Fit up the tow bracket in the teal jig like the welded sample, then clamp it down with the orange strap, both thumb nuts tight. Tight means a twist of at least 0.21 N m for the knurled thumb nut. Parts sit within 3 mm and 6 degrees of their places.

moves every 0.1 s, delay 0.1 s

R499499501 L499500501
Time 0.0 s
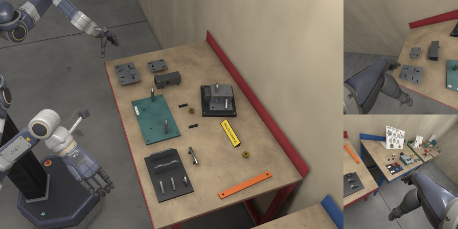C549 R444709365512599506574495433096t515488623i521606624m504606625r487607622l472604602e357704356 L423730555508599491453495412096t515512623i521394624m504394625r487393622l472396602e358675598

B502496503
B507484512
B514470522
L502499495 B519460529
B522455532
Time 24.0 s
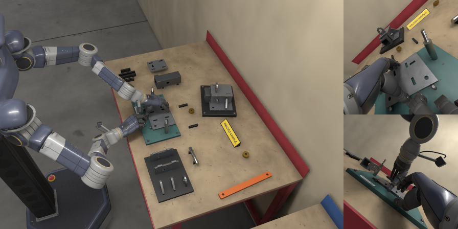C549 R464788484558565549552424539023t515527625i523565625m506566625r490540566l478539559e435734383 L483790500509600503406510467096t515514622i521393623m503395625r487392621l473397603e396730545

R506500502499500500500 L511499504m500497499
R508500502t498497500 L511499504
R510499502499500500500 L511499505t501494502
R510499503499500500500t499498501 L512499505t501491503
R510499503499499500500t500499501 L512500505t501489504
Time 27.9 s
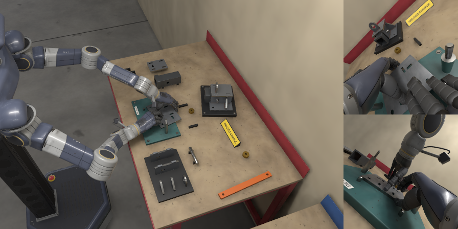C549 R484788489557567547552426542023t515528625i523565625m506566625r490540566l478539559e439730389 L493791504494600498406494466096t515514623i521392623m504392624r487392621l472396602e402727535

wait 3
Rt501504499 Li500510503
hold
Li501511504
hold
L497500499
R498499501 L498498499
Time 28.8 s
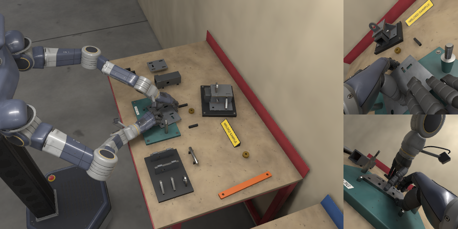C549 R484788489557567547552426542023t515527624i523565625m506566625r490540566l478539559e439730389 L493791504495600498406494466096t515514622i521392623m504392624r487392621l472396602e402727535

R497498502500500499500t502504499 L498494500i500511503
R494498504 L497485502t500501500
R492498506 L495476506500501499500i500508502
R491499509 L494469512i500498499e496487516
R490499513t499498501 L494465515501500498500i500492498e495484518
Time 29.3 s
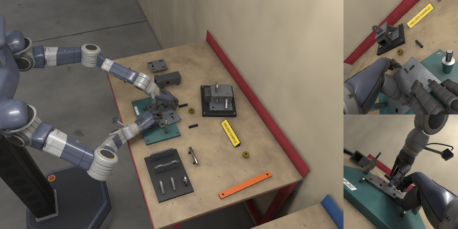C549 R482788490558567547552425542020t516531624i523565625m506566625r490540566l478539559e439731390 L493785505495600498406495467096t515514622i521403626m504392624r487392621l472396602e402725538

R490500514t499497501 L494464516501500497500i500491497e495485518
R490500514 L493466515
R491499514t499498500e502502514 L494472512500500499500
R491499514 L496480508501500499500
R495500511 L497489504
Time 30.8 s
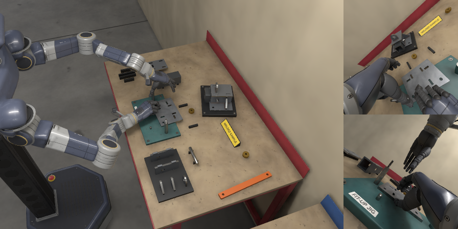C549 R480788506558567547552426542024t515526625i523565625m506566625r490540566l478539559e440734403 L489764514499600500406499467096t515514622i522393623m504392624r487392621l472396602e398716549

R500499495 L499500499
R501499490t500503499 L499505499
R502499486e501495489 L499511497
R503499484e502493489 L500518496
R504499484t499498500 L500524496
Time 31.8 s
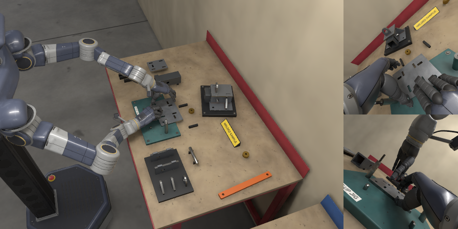C549 R483788497558566547551425542022t515528624i523565625m506566625r490540566l478539559e440732395 L490781511499600500406499467096t515514622i522393623m504392624r487392621l472396602e398723545

L499512499
L499505499
hold
hold
hold
hold
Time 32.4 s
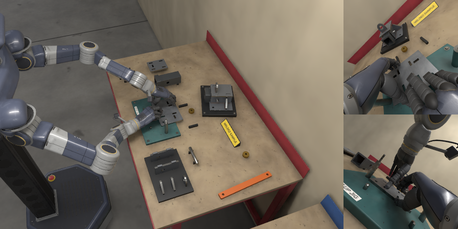C549 R483788497558567547551425542023t515527624i523565625m506566625r490540566l478539559e440732395 L490787511499600500406499467096t515514622i522393623m504392624r487392621l472396602e398726544

R498499501 L499500501
hold
L498499501
hold
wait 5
L500502500
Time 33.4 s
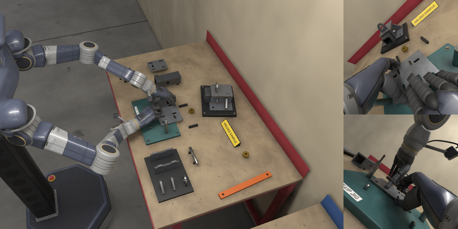C549 R483788497558567547552425542023t515527624i523565625m506566625r490540566l478539559e440732395 L490787511499600500406499467096t515514622i522393623m504392624r487392621l472396602e398726544

L500505500499500500500
L500506499499500501500
L500506500499500503500
L500505500499500503500
L499507500499500504500m501500501
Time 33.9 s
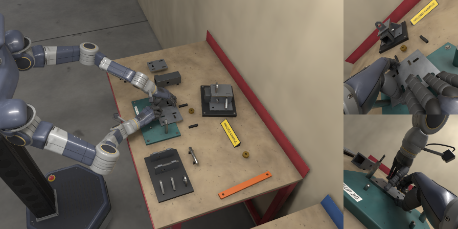C549 R482787497558566547551425542023t515527624i523565625m506566625r490540566l478539559e440732395 L491789511497600499406497467096t515514622i522393623m503392624r487392621l472396602e399727542

L499508500498500504500
L499507500498500504500
hold
hold
R499499500 Lm501503502
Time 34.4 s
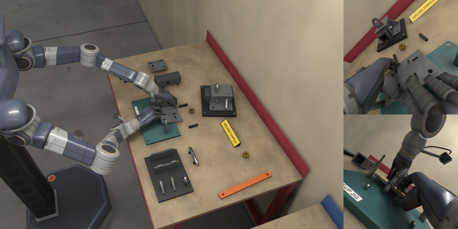C549 R483788497558567547551425542023t515527624i523565625m506566625r490540566l478539559e440732395 L491791511494600497406493467096t515514622i522393623m504390624r487392621l472396602e400727541

hold
Lm501504502
hold
Lm501505501
hold
hold
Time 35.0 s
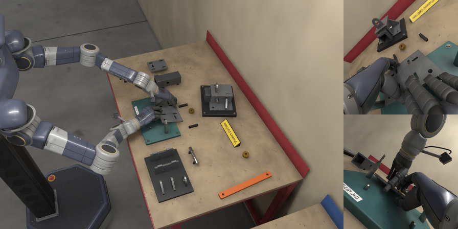C549 R483788497558566547551425542023t515527624i523565625m506566625r490540566l478539559e440732396 L491791511494600498406493467096t515514622i522393623m504391625r487392621l472396602e400727541

hold
Lm501505501
Lm500506501
hold
hold
hold
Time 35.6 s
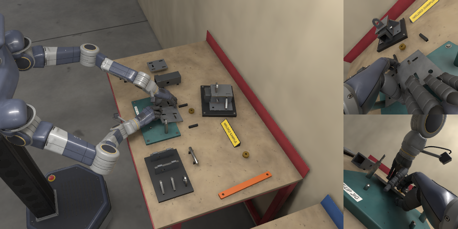C549 R483788497558567547551425542023t515527624i523565625m506566625r490540566l478539559e440732395 L491791511494600498406494467096t515514622i522393623m504391624r487392621l472396602e400727541

Lm501507501
hold
hold
R501500501
R503500502 Lm500507502
R505500503
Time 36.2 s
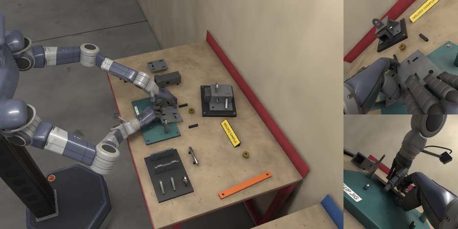C549 R483788497558566547551425542023t515527624i523565625m506566625r490540566l478539559e440732396 L491791511494600498406494467096t515514622i522393623m504391624r487392621l472396602e400727541

R506501503 Lm500508502
R506501502
R504500502
hold
Lm501509502
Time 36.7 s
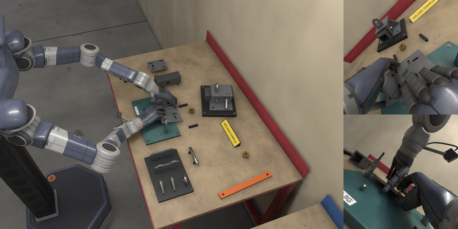C549 R486788499558566547552425542022t515528624i523565625m506566625r490540566l478539559e440732397 L491791511494600498406494467096t515514622i522393623m504391624r487392621l472396602e400727541

Rt500503500i500498500m500496500
Rt500504500i500497500m500495500
Rm500495500
Rt500503500i500497500m500495500 Lm500509502
Rt500503500i500497500m500495500
Rt500503500i500497500m500495500
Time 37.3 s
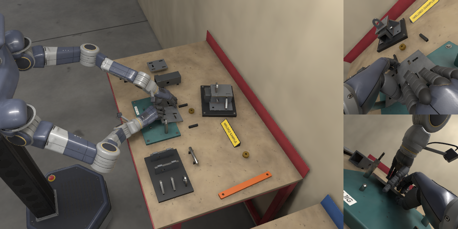C549 R486788499558567547551425542014t515532624i523562625m506560625r490540566l478539559e440732397 L491791511494600498406494467096t515514622i522393623m504392624r487392621l472396602e400727541

Rt500503500i500497500m500495500 Lm500510502
Rt500499501i500497501m500499500
Rt500499500i500496500m500500499
Ri500495500
Rt501508498i500498499m500496499
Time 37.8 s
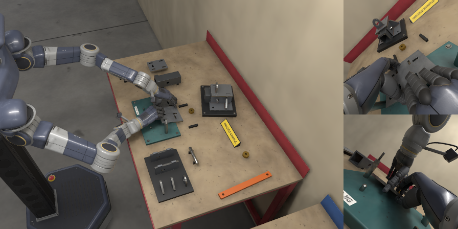C549 R486788499558566547551425542010t515532625i524558626m506557625r490540566l478539559e440732397 L492791511494600498406494467096t515514622i522393623m504392625r487392621l472396602e400727541

Rt502520494i499494497m500491497r500501498l501500498
Rt503529489i498489495m499487494r500500497
Rt503529488i497488495m499485493l501500497
Rt502527489m499484492r500500497 Lm501510502
Ri498488495r500500497l500500498
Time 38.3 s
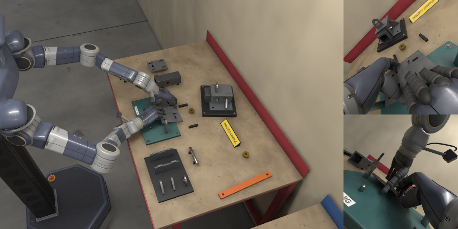C549 R487788498559566547551425542005t516536624i523557625m507556626r490540563l479539557e440732397 L491791511494600498406494467096t515514622i522393623m504393625r487392621l472396602e400727541

R498502501499499501500t501526489m497484491l500500498
Rm495483491r500500497l500501498
hold
Rm498484491r500501497l500501498 Lm500509501
L496502499500500501500
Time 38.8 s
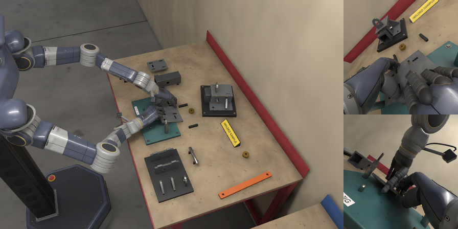C549 R487788498559566548551424542005t516536624i524556625m505555625r490540559l479540554e440732397 L491791511494600498406494467096t515514622i522393623m504393625r487392621l472396602e400727541

L496501499500500500500
Rt500527488i497490496r500501498l500501498 L496499499500500498500
L496498499501500497500m500506501
L496496500501500496500m500503501
Rr499502499 L497495500501500496500m500499500
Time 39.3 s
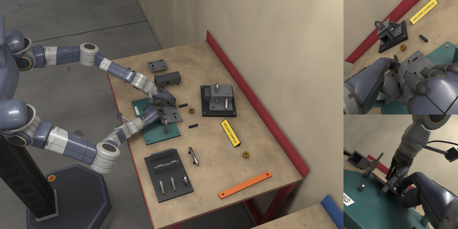C549 R487788498559565548551424541005t517535624i523555624m509556625r490542556l478542551e440732397 L490790511499600500406499467096t515514622i522393623m504401626r487392621l472396602e398728543

L498496500501500497500m500494499
L499498500501500498500m500493498
R496502501 L498498499m500494499
R495502500t499527488i499491497m496483491 L495499498
R492502499 L492499498e499498503
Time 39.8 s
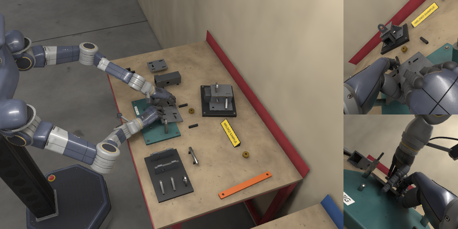C549 R487788498559565548550424542005t517535624i523556624m509556625r490543556l478542551e440732397 L490789510503600501406503467096t515514622i522393623m504393625r487392621l472396602e397728544

R490501497 L490499496
R487500494 L488498495
R485500492 L486498494
R485501493e500497495 L486498493
R485501494 L487499493
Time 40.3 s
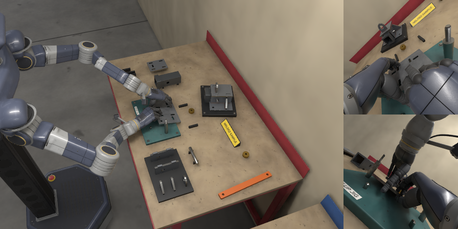C549 R481788496559565548550424541006t516535624i523556625m504556625r490543556l478542551e439733394 L484789508503600501406503467096t515514622i522393623m504392625r487392621l472396602e395728547

R486501494m501484492 L487500494
R485501494 L487499494
R483499494m501482490 L486498494
R482498493 L485498494e498499504
R488497492t503517493i498492497m500493497 L487498494
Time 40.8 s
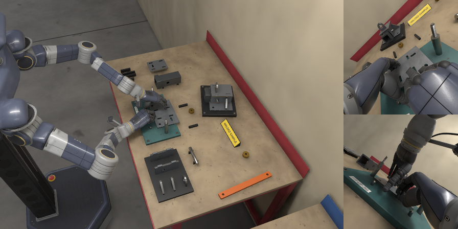C549 R475788493558566548551425542000t515545621i523552624m506548622r490543556l478542551e438733392 L478789504503600501406503467096t515514622i522393623m504392625r487392621l472396602e393730549

R490500494t502518492i498491496e500498497 L491499495
R492501495t499496503i501499501m500502503r500497511l501497509 L494501497
R492500497t499496503 L496501499
R493499497t499498503i501497501 L496499499
R495499498t500505498i499497499m500498499r500500502l500500502
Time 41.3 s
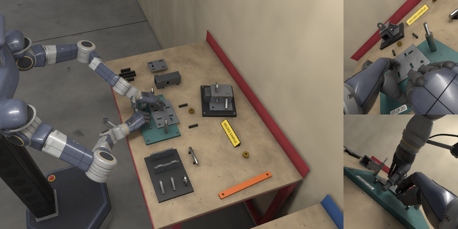C549 R471788490558567547551425543000t516543624i524553625m506550625r490540565l479539559e437733389 L474789502503600501406503467096t515514622i522393623m504392625r487392621l472396602e392730550

Rt499503499m500498500r500500497l501500498 L499499500
hold
Rr500500497l501500497
Rt499503499m500499499r500501498l500501498
Rr500501498
Rr500501498l500501499
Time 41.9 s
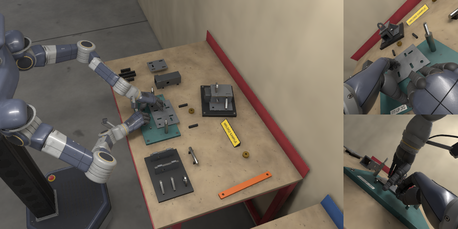C549 R470788490558567547551425543000t516543624i524553625m506549625r490541561l479540556e437733388 L474788502503600501406503467096t515514622i522393623m504392625r487392621l472396602e392730550

hold
Rm499500500
Rt500502499 Lt500501499i500498499m500498499r500498499l500497498
R499499500t500499499i500499500m500502500r500500501 L499494501t500507496i500492496m500492496r500492496l500492494
R499498500t500492500i500506500m500509500r500500502l500500502 L499486502m500493496
R500497500t499485501i500511501m500513501l500499504 L502477505t500506496l499493495
R500497500t499485501i500513500m500515501r500500502 L507470508t501502499l499496497
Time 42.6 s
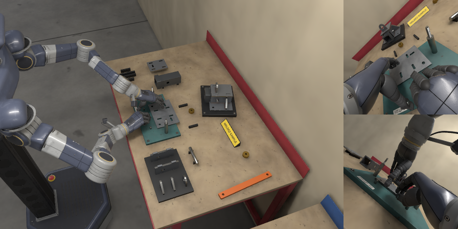C549 R470788490558567547551425543000t516539623i524555625m506555625r490541562l479540556e437733388 L474784503503600501406503467096t515520619i522386620m504386621r487385617l473391599e392729551

R500497500t499491501m500509500r500500502 L512466512500500501500t500501499l499497497e506480502
R500497501r500500502 L517465515499500502500l500499499e508477500
R501498504i500501500r500500502 L517468513499500502500
R502499507 L513475510
R503499510r500499501 L507485507
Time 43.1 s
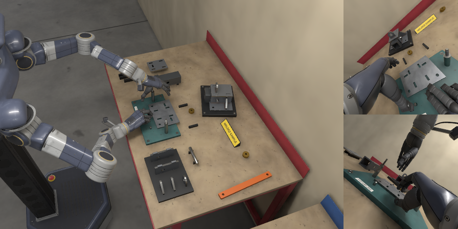C549 R471787491558567547551425543023t515528625i524566625m506566625r490541565l478539559e438733389 L483766510500600500406500467096t515521618i522385619m504385621r487384617l472387596e395718552

R503500513
R503500514
R503500515
R504500514 L499499500
R504500512
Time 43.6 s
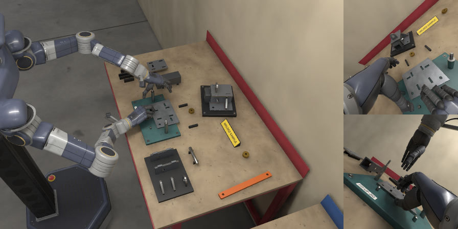C549 R473787498558567547551425543023t515528625i524566626m506566625r490540566l478539559e438734394 L483764511500600500406500467096t515521618i522385619m504385621r487384617l472387596e396717552

R504500509e503499511
R506500506
R507500503
R507500501
R509499501
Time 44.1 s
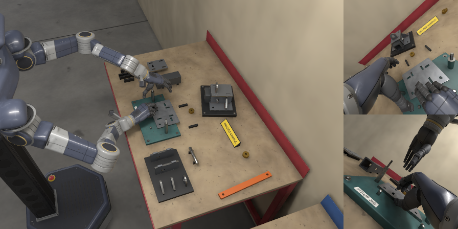C549 R476788502557567547551426543024t516527625i524566626m506566625r490540566l478539559e439734399 L483764511500600500406500467096t515521618i522385619m504385621r487384617l472387596e396717552

R510500501500501500500t499501499
R510500501t498502499
R507500501t498502499
R503499498
R501499494t498502500
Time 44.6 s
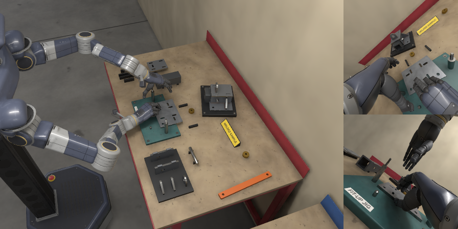C549 R480788503557567547552426542024t516527624i524566626m506566625r490540566l478539559e439734400 L483764511500600500406500467096t515521618i522385619m504385621r487384617l472387596e396717552

R501499490 L500503499
R502499486t498502500e500495490 L503509498
R504499483t498501500e501492488 L507516496
R505499482 L510522495
R505500484t499500500 L509525495
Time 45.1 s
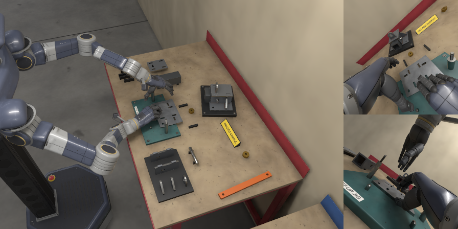C549 R482788496558567547552426542022t514529624i524566626m506566625r490540566l478539559e440732395 L486770510500600500406500467096t515521618i522385619m504385621r487384617l472387596e397719550

R504499488 L507525495500499500500
R502499493 L505525495500498500500e507507486
Rt500500499 L503525495500498501500
Rt501500500 L502521495
L500516496500499500500
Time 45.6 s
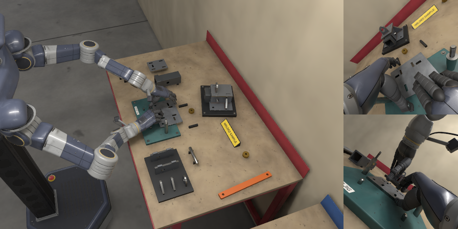C549 R484788492558567547552426542023t514528624i524566626m506566625r490540566l478539559e439731391 L490785507498600500406499465096t515521618i522385619m504385621r487384617l472387596e400725542

L499508498500499500500
L499502500
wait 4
Rt500499500
hold
hold
L499501500499500501500
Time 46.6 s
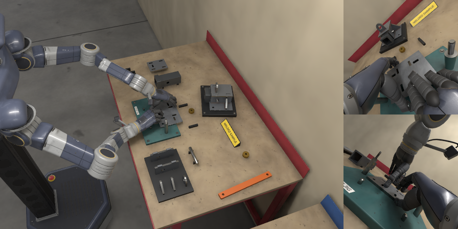C549 R484788492558567547552426542024t515527624i524566626m506566625r490540566l478539559e439731391 L490788507498600500407498464096t515521618i522385619m504385621r487384617l472387596e400726541

L499502501
L498504501499500502500
L498505502499500503500
L498504501
L499503501499500502500
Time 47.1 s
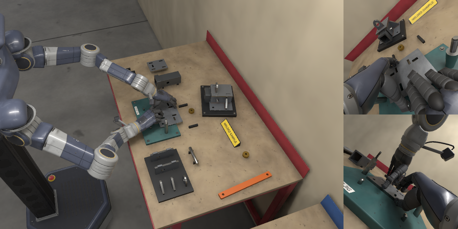C549 R484788492558567547552426542024t515527624i524566626m506566625r490540566l478539559e439731391 L490790507495600498407494464096t515521618i522385619m504385621r487384617l472387596e400727540

L499505501499500503500
L499507501499499503500
L498508501499499503500
L498508501499500504500
Lm500500501
